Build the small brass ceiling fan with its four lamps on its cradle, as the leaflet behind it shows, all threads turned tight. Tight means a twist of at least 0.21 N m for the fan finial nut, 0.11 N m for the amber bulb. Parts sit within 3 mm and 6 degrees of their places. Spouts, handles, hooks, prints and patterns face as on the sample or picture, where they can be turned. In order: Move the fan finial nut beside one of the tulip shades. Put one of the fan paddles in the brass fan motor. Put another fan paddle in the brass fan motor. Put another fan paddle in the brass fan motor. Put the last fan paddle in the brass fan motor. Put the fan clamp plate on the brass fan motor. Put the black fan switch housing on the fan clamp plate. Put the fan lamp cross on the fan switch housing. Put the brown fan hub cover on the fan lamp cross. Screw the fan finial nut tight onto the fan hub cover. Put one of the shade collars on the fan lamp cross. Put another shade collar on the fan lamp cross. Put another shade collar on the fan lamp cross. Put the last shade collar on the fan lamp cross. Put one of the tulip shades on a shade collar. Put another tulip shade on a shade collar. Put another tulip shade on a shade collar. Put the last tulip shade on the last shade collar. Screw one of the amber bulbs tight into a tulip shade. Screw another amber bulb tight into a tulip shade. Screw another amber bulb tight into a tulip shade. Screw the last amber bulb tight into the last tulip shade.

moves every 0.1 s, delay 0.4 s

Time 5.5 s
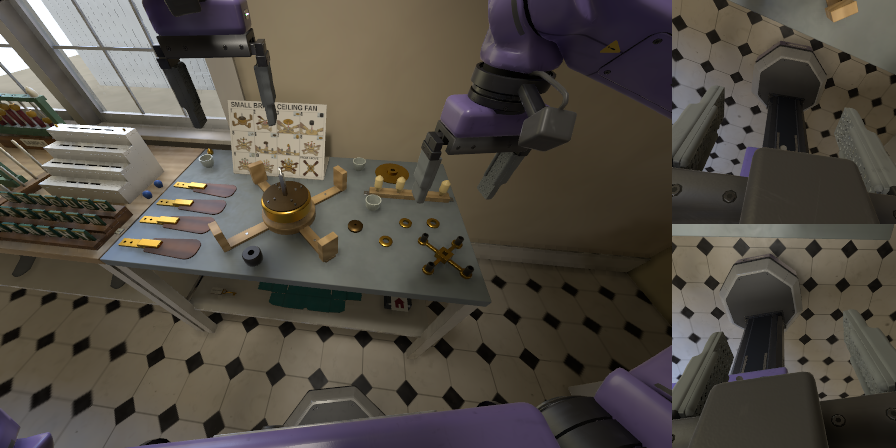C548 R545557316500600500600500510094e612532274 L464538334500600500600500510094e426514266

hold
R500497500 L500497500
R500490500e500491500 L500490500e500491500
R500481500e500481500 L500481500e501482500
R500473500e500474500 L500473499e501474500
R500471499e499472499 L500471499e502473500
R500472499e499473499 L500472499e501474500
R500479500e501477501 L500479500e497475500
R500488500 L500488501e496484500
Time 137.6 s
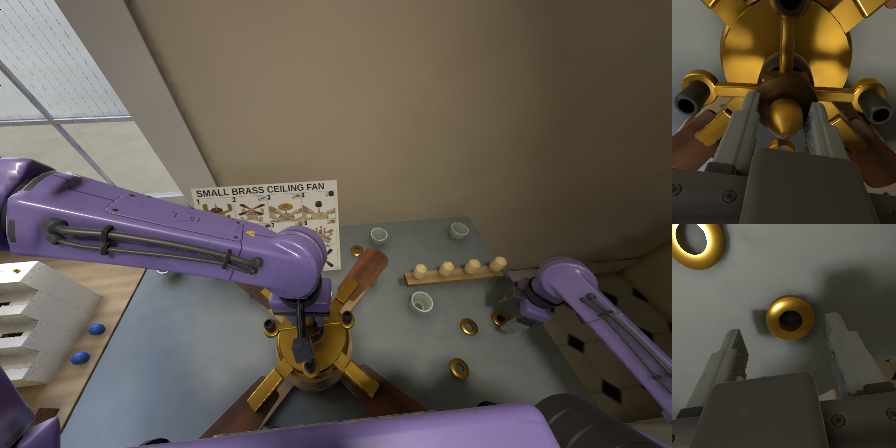C548 R620661308500600500540500592067e629601225 L487618290499600500600501509040e416523274

L500500500501448500500e522485478
L500500500500465500460
L500500500500483500500
hold
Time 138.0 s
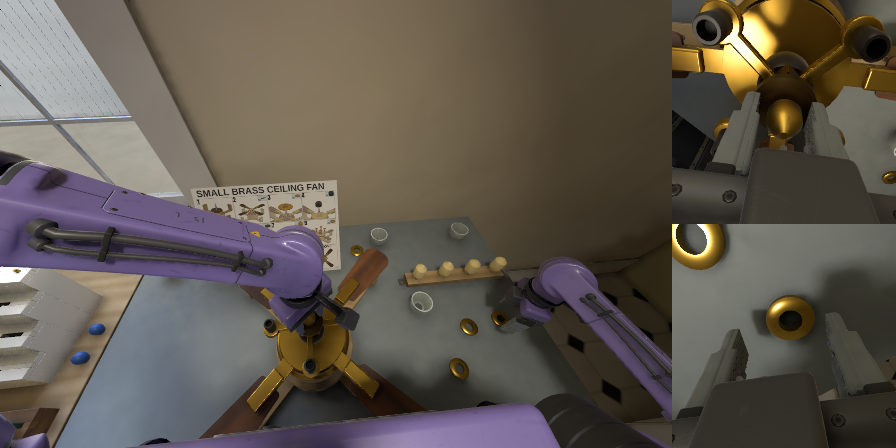C548 R620661308500600500540500592067e629601225 L487618290500600500561500580040e425514265

L499500500500499500500
hold
hold
hold
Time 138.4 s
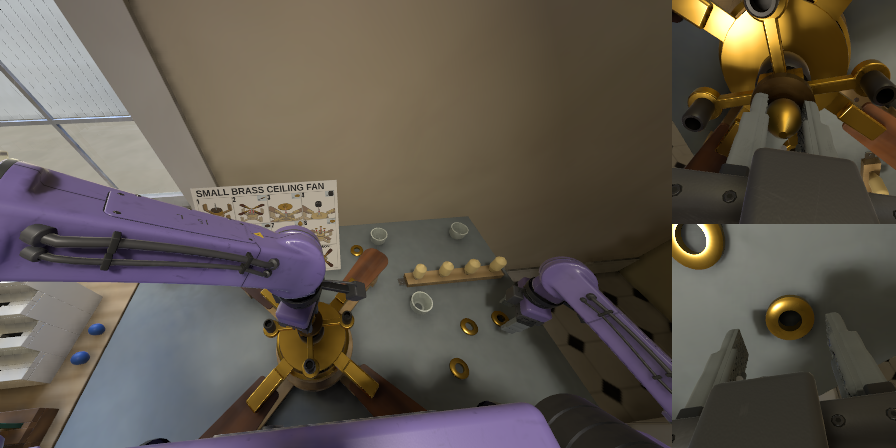C548 R620660308500600500539500592067e629601225 L488618290500600500523500597028e431509258

hold
L499500499500524500500
L499500499500548500500e477514521
L499500499500566500500
L499500499499570499500e467526531
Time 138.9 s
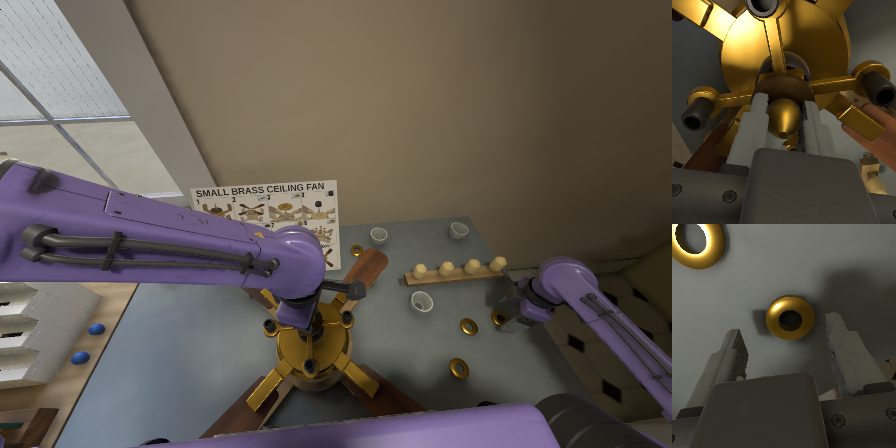C548 R620660308500600500540500592067e629601225 L487618290500600500523500597028e431509258

L499500499499571500500e469529530
L499500499499571500500
L499500499500571500500e475531527
L499500499500570500500
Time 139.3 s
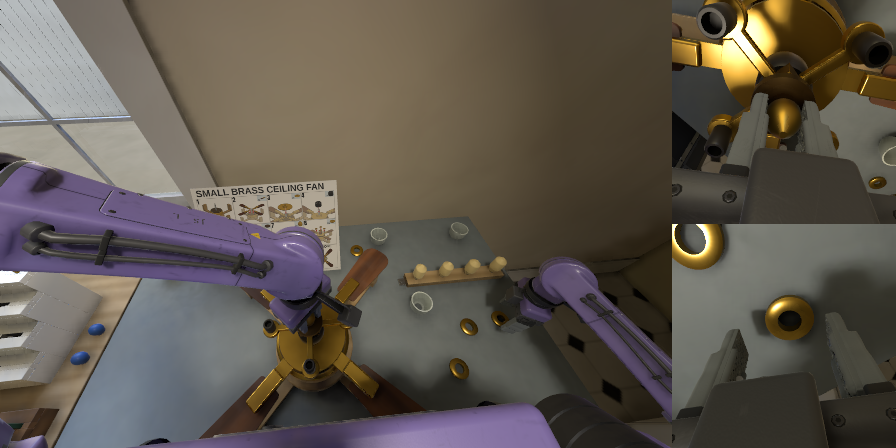C548 R620661308500600500540500592067e629601225 L487618290499600501562500578028e425513263

L499500499500570500500e479533523
L499500499499570500500
L499500499499570500500e483535520
L498500499499570500500
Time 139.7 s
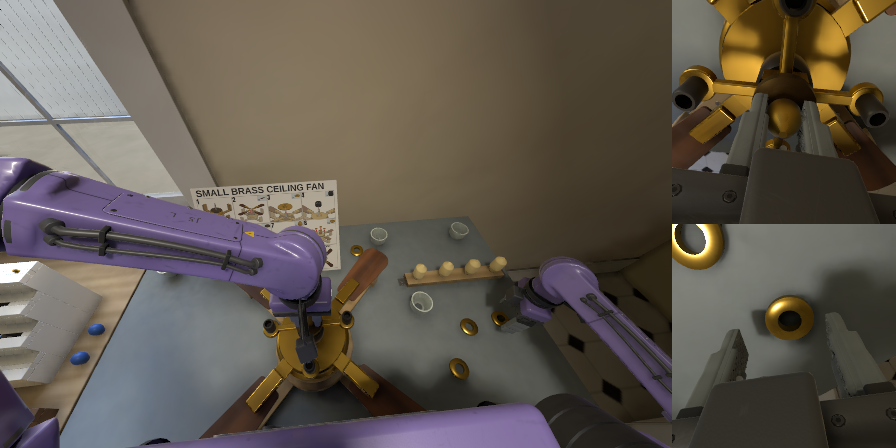C548 R620661308500600500540500592067e629601225 L487618290500600500600500493028e416523273

L498500499500570499500e487534516
L499500500500570500500
L499500500500570500500e491534514
L499500500500570500500
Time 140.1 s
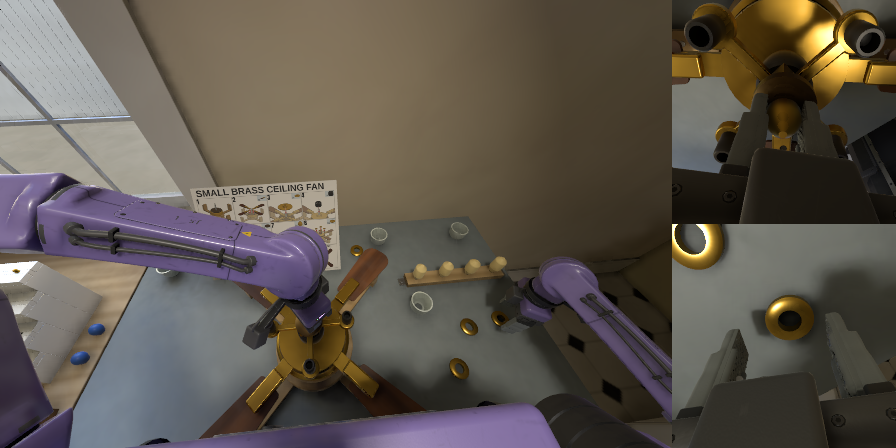C548 R620661308500600500540500592067e629601225 L487618290500600500560500420028e409534280

L499500500500570500500e493533511
L499500500500570500500
L499500500500570500500e496532509
L499500500500570500500
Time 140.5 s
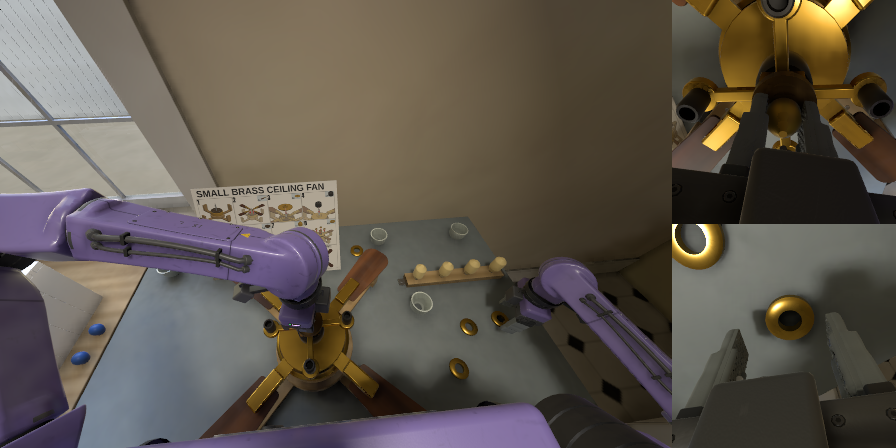C548 R620661308500600500540500592067e629601225 L487618290500600500479500402028e406545286

L499500500500570500500e498534508
L499500500500570500500
L499500499500571500500
L499500499500571500500e501532505
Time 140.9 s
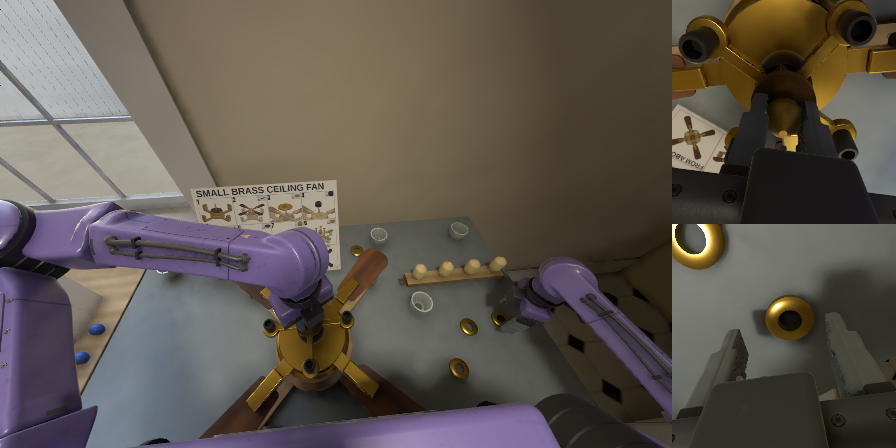C548 R620661308500600500540500592067e629601225 L487618290500600500412500452028e404556289

L499500499500570500500
L499500499500570500500
L499500499499570500500e503532502
L499500499499570500500
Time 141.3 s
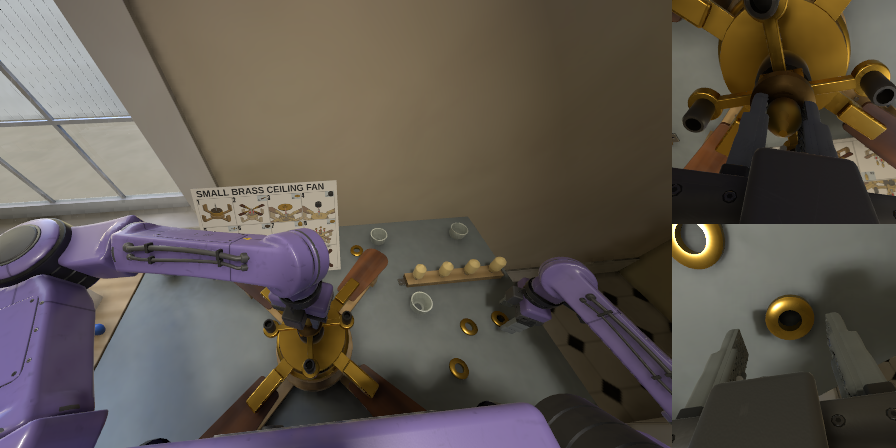C548 R620661308500600500540500592067e629601225 L487618290499600500406499535028e404567292

L499500499499570500500
L499501500500570499500e507532499
L499501500500570499500
L499501500500566499500e509531498
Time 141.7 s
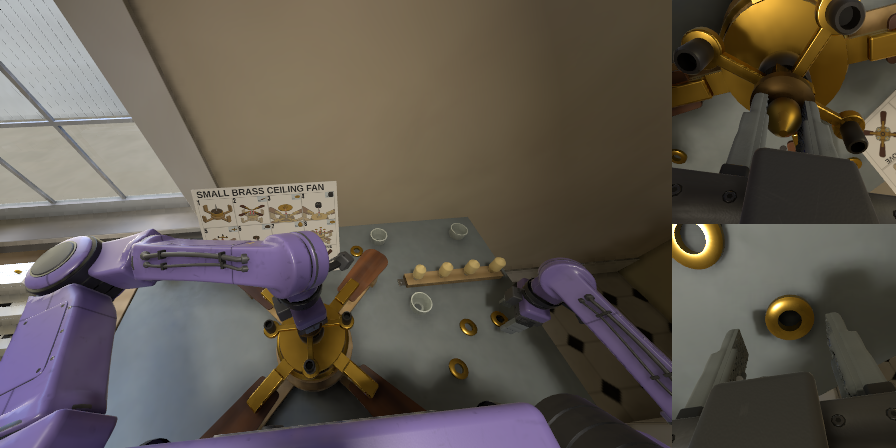C548 R620662308500600500540500592067e629601225 L487619290499600500465499594028e405578293

L499501500500546500500
L499501500500523500500
hold
L499501499500501500500
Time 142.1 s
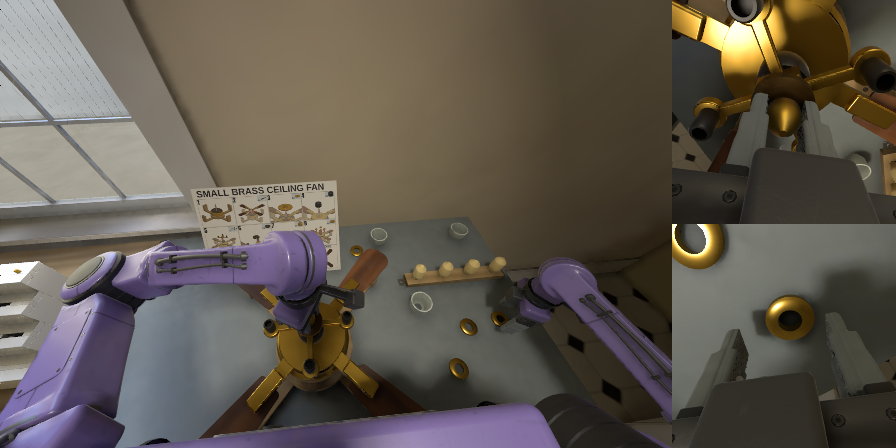C548 R620661308500600500540500592067e629601225 L487618290500600500548500588028e407588293

hold
L499500500
hold
hold
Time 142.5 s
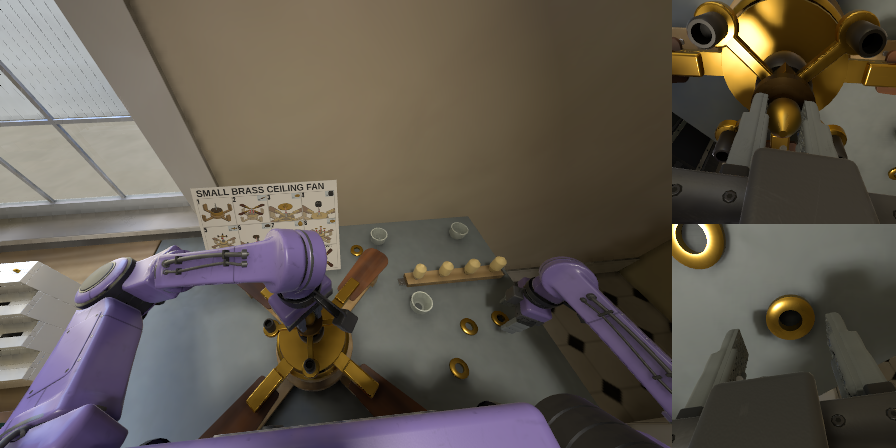C548 R620660308500600500539500592067e629601225 L487618290500600500572500569028e409593293

hold
L499500500500496500513
L499501499500490500500
L499501499500471500500
L500500499500451500500
L500500500500436500500e491473501
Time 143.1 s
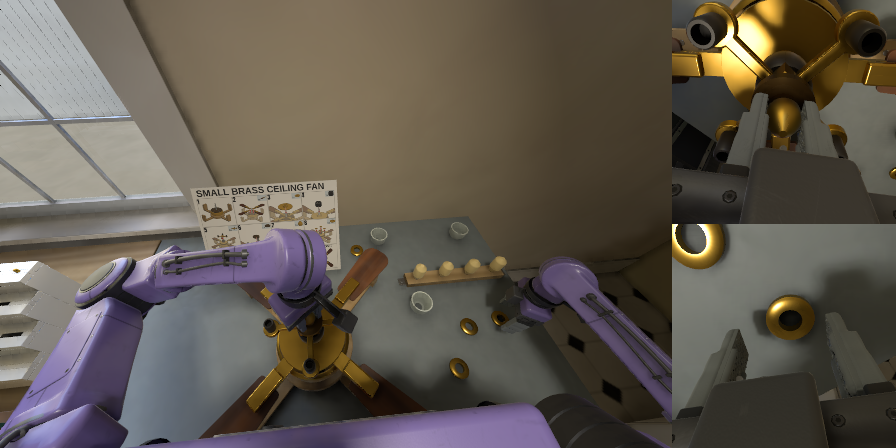C548 R620660308500600500540500592067e629601225 L487618290500600500572500569028e409593293

L500499500500431500500
L500500500500430500500e494472500
L500499500500430500500
L500500500500430499500e493471497
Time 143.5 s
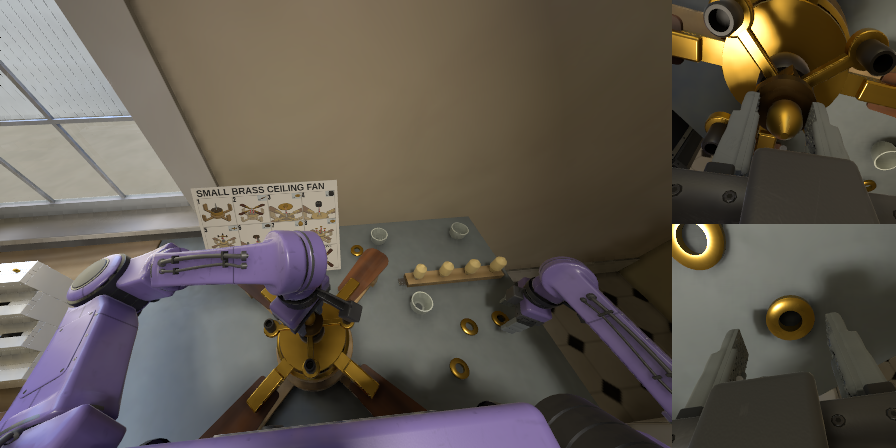C548 R620660308500600500540500592067e629601225 L487618290500600500550500587041e408589293

L500499500500430499500
L500500500500430500500e495470496
L500500500500431500500
L500500500500431500500e498471495
